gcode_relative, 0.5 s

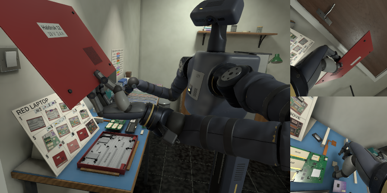R 477 -420 86, 4 -1 -100, 89 -46 4, 32, tips 16 14 108, 16 79 109, 6 44 74, -10 40 66, -21 40 59. L 482 321 443, 49 -14 86, -86 3 50, 0, tips 16 -41 124, 22 -53 124, 7 -51 125, -12 -47 118, -28 -53 108. Base. Camera 416 723 522, -11 -95 -29, -99 10 4

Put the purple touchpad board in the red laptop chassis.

T1 G91 G1 X-84.8 Y-44.5 Z-34.4 A0.6 B1.7 C8.6 S32.2
